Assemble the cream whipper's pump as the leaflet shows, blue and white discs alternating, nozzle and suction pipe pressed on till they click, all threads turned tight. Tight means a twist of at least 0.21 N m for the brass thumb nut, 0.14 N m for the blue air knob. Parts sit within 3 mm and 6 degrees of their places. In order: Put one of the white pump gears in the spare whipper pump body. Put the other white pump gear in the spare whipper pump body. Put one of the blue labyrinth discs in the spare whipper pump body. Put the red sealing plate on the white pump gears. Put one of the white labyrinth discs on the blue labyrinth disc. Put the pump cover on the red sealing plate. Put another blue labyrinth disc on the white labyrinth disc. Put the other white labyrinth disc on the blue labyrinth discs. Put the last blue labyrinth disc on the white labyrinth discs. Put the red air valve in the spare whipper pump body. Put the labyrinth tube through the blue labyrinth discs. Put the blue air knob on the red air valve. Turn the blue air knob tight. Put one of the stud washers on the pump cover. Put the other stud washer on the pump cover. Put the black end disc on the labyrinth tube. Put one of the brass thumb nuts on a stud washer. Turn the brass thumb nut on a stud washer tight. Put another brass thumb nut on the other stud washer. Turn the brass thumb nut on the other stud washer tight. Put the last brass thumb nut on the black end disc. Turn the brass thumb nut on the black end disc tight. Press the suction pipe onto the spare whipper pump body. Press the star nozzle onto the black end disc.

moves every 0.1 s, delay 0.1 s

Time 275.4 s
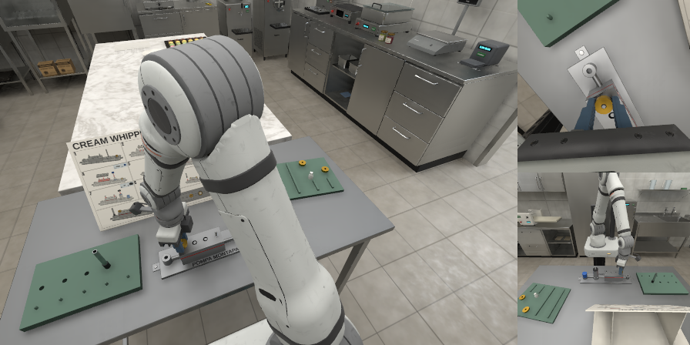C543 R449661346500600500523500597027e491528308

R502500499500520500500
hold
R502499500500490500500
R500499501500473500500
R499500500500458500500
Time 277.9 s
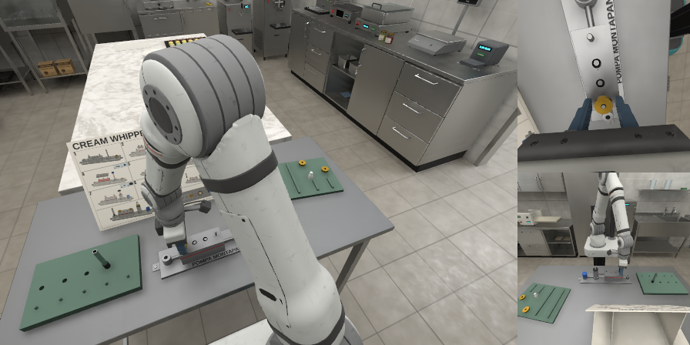C543 R449661346500600499547500412039e491528308

R500500500500443500500
R501500500500443500500
R500500500501443500500
R500499500501443500500
R500499500500445500500
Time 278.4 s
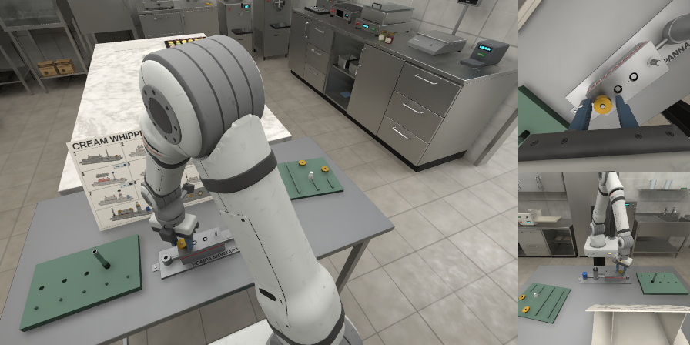C543 R449662346500600500600500494039e491528308

R500500500500455500500
R500500500500467500485
R500500500500480500500
R500500500500490500500
hold
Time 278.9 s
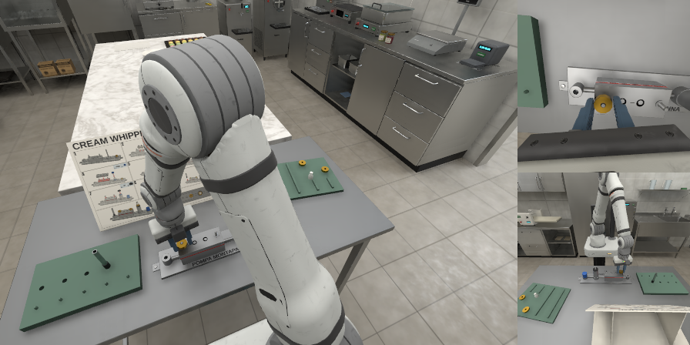C543 R449661346500600500584500554029e491528308

hold
R501500500500500500494
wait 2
R501500501500513500500
R501500501500527500500
R501500501500540500500
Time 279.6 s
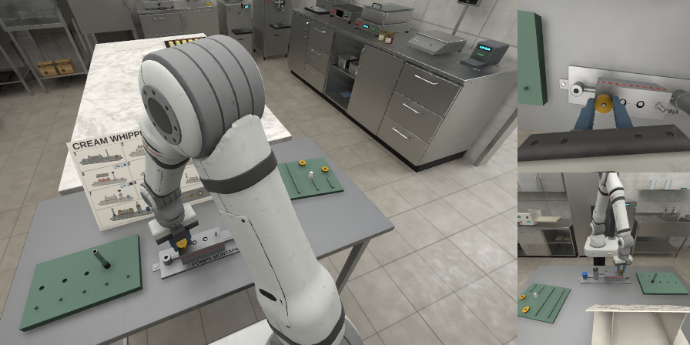C543 R449661346500600500589500546028e491528308

R501500501500549500500
R501500500500553500500
R501500501500554500500
R501500501500554500500
R502500500500554500500
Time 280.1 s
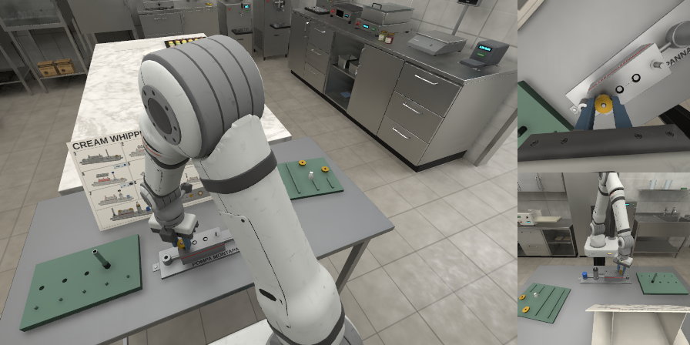C543 R449661346500600500592500462027e491528308

R502500500500554500500
R502500500500554500500
R502500500500554500500
R502500500500554500500
R502500500500554500500
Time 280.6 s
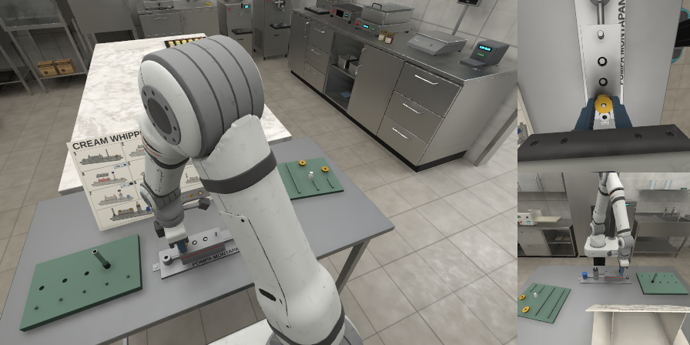C543 R449661346500600500523500403027e491528308

R502500500500554500500
R502500500500554500500
R502500500500554500500
R502500499500554500500
R502500499500553500500
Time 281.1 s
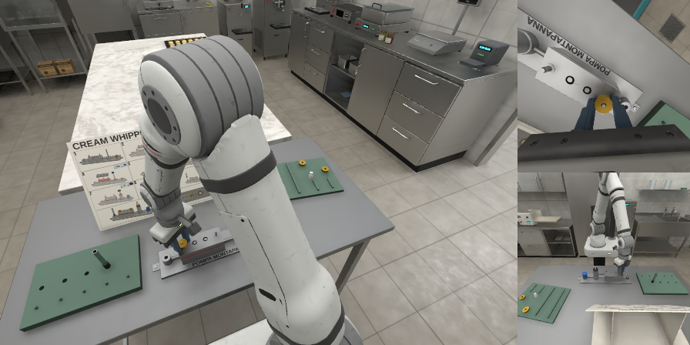C543 R449662346500600500434500425027e491528308

R502500499500553500500
R502500499500554500500
R502500499500554501500
R501500499500552501500
R501500499500544500500
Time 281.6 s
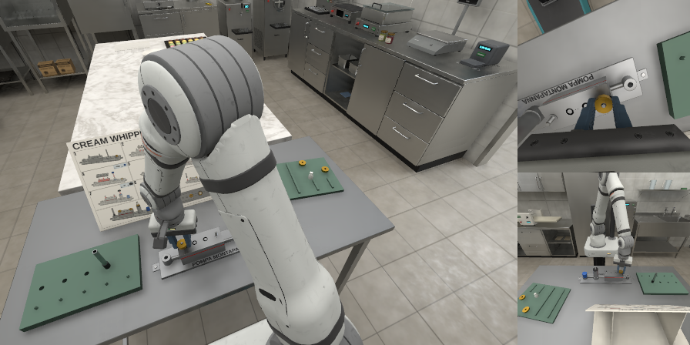C543 R449662346500600500400500509027e491528308

R501500499499533500500
R501500499499523500500
R501500499500517500500
R501500499500514500500
R501500499500513500500
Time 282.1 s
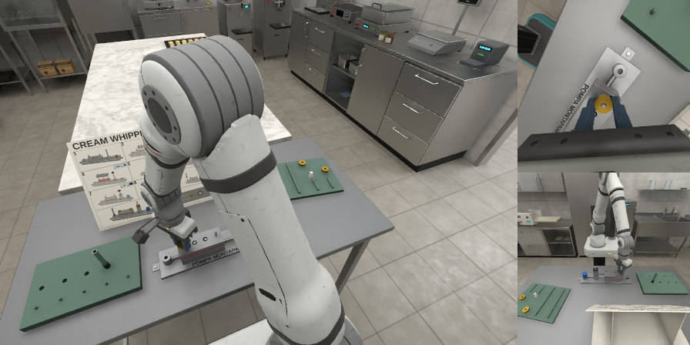C543 R449662346500600500416500554027e491528308

R501500499500514500500
R501500499500514500500
R501500499500513500500
R501500499500513500500
R501500499500513500500
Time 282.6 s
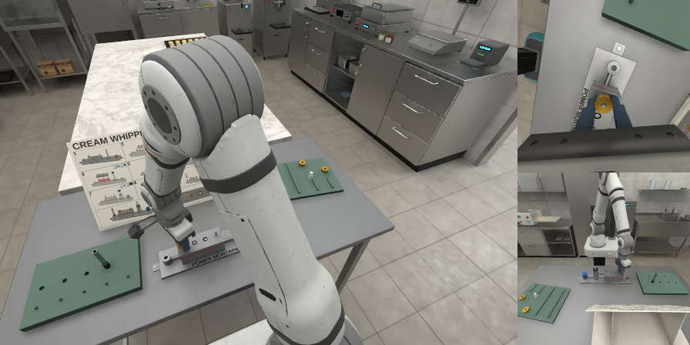C543 R449662346500600500431500572027e491528308

R501500499500514500500
R501500499500514500500
R501500499500513500500
R501500499500513500500
R501500499500513500500
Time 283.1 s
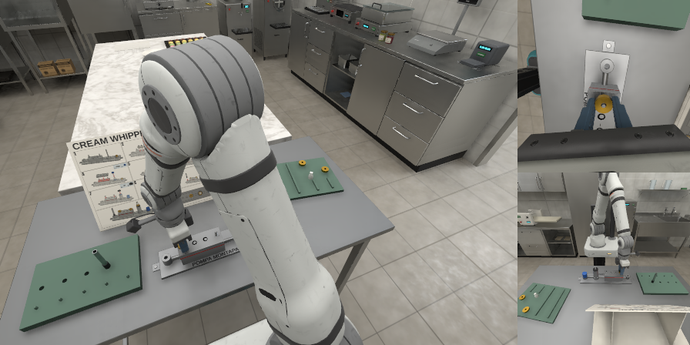C543 R449662346500600500450500586027e491528308

R501500499500514500500
R501500499500514500500
R501500499500513500500
R501500499500513500500
R501500499500513500500
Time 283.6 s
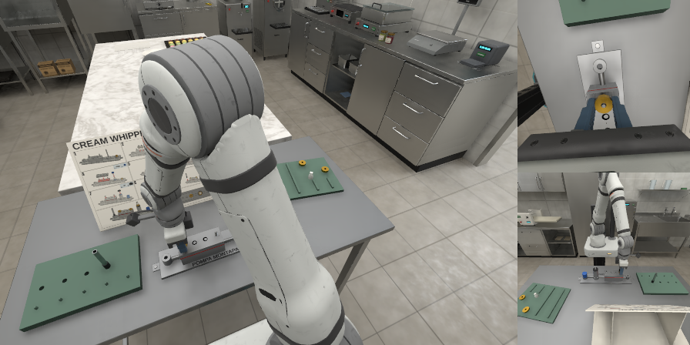C543 R449662346500600500471500596027e491528308

R501500499500514500500
R501500500500514500500
R501500500500513500500
R501500500500513500500
R501500500500513500500
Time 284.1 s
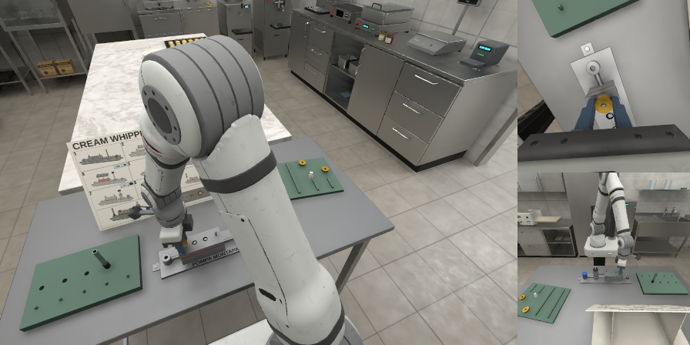C543 R449662346500600500495500600027e491528308

R501500500500514500500
R501500500500514500500
R501500500500513500500
R501500500500513500500
R501500500500513500500
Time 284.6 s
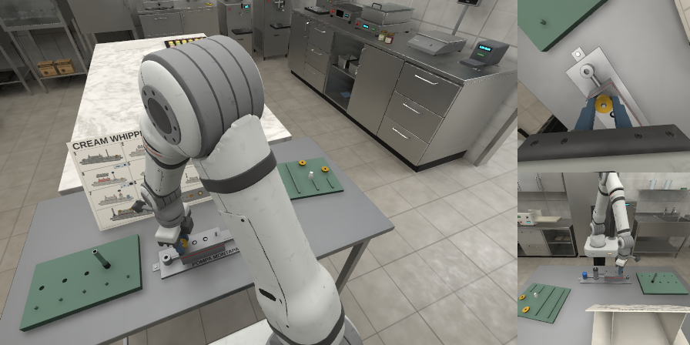C543 R449662346500600500518500598027e491528308

R501500500500514500500
R501500500500514500500
R501500500500513500500
R500500500500499500500
hold
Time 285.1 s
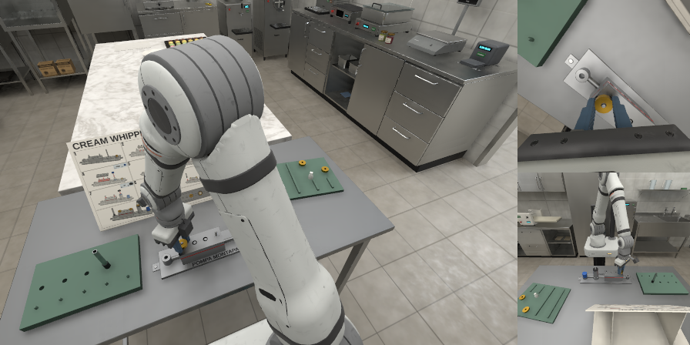C543 R449662346500600500539500592027e491528308

hold
hold
hold
R500500500500503500500
R500500500500505500500
R500500500500505500500
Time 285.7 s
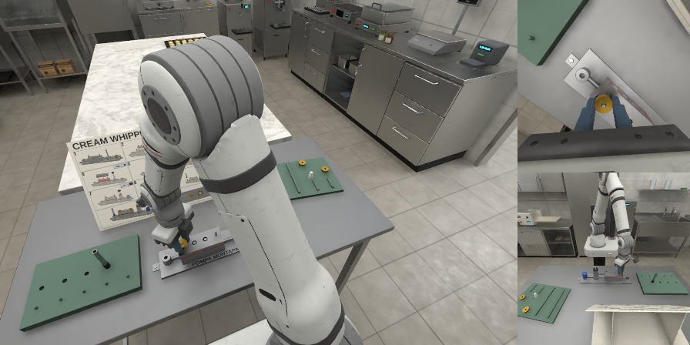C543 R449662346500600500537500593027e490528308

hold
hold
R500500500500502500512
hold
R500500500500501500500
hold
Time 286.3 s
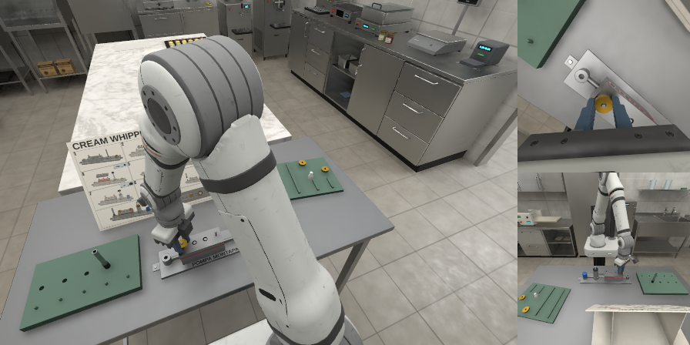C543 R449662346500600500539500592035e490528308

hold
hold
R500491500
R502482502500500500503
R510478509500498500500
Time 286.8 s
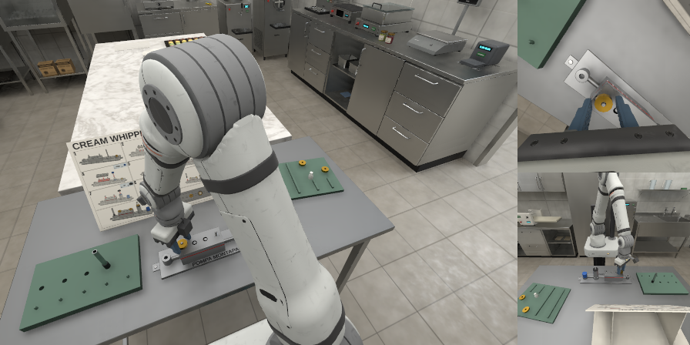C543 R449658346500600500539500592039e493526306

R518480518500495500500
R521487522500489500500
R521494521500484500500
R521499521500481500500
R523501524500480500500
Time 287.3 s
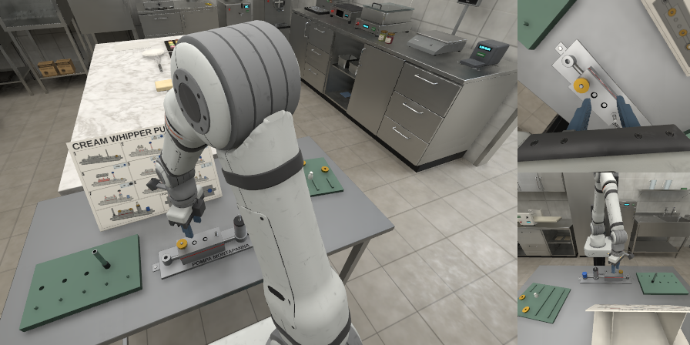C543 R459652356500600500519500598042e500524308

R525502527500481499500
R527503528501481499500
R528503529501481500500
R529503529500481500500
R529503530500481500500
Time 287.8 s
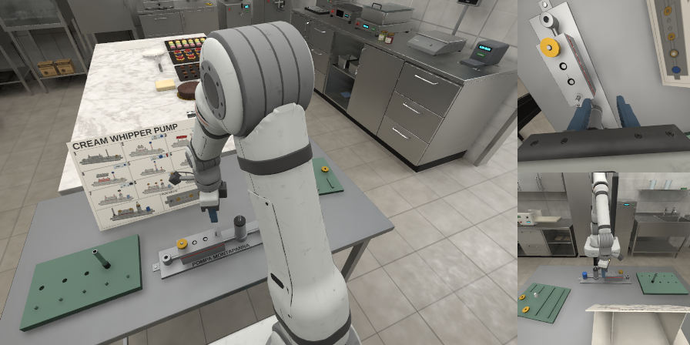C543 R473654371500600500484500599042e504526315

R528503530500480499500
R528503529500480499500
R528503529501481500500
R528503529501481500500
R529503529500481499500
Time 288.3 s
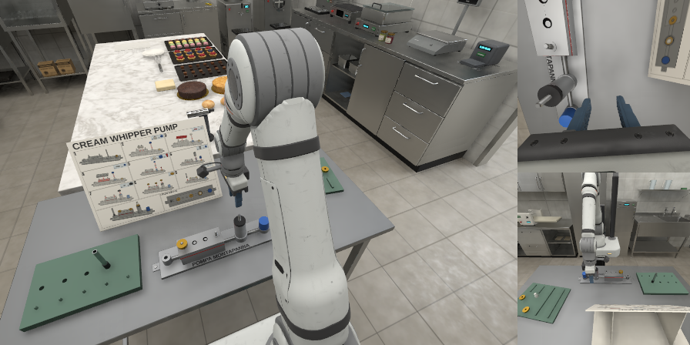C543 R488656386500600500451499587042e510530324

R528503530500481499500
R528503530500481500500
R528503529500481500500
R529503530501481500500
R528503530501480500500
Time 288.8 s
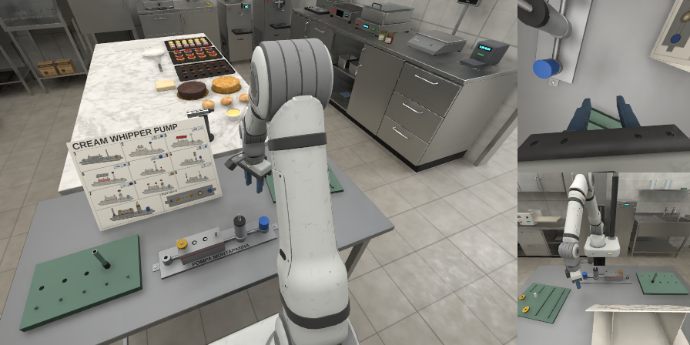C543 R503657402500600500425500566042e516535334

R528503530500480500500
R528503529500481499500
R529503529500481499500
R529503529501481500500
R528503529501481500500
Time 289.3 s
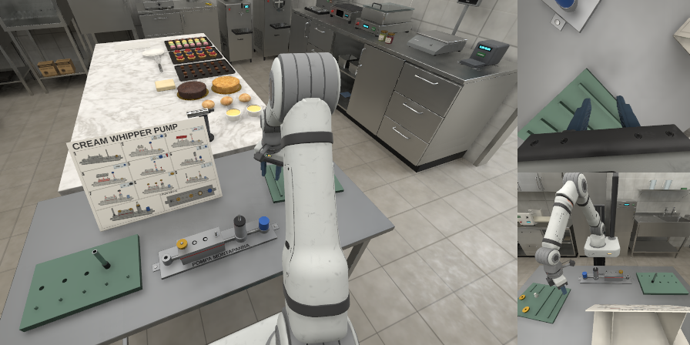C543 R518659417500600500407500535042e523543344

R528503529500481500500
R528503530500481499500
R529503530500481499500
R528503529501481500500
R527503528501481500500
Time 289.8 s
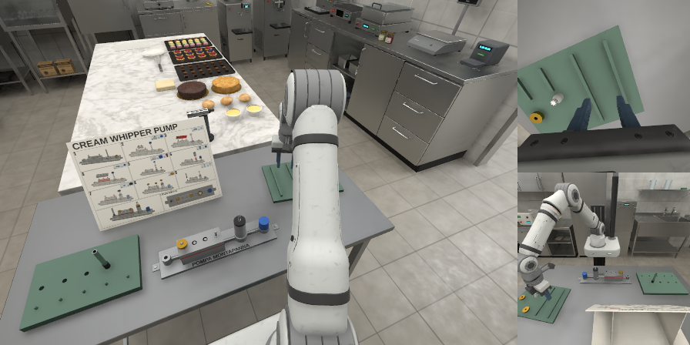C543 R532661433500600500400500502042e530553353

R526503527500481500500
R524503525500481500500
R522503522500481500500
R521504521501483499500
R519505520501487499500
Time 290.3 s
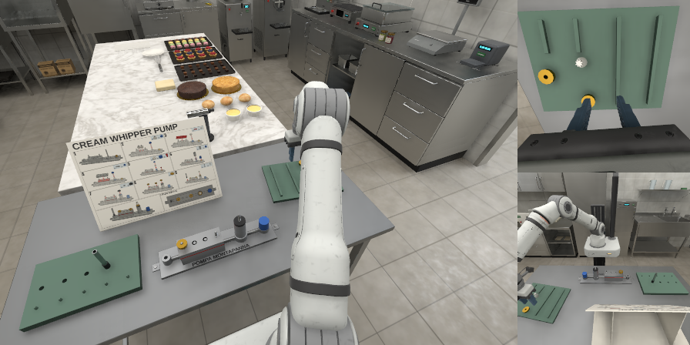C543 R544663445500600500405500468042e536565361

R515509516500493500500
R511510511
R505507506
hold
R500500500
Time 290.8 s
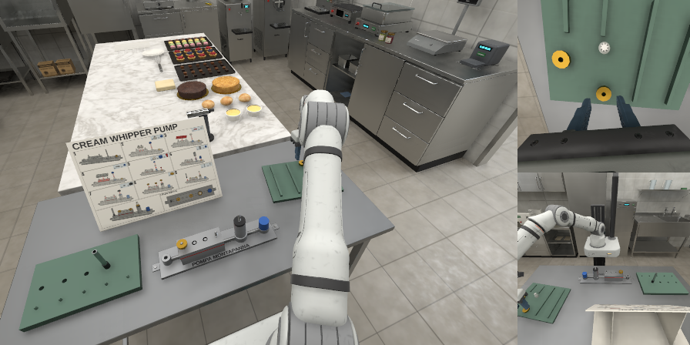C543 R549666451500600500407500463042e539572365

hold
R500501499
R500505498
R501510497
R502515497
R501516498
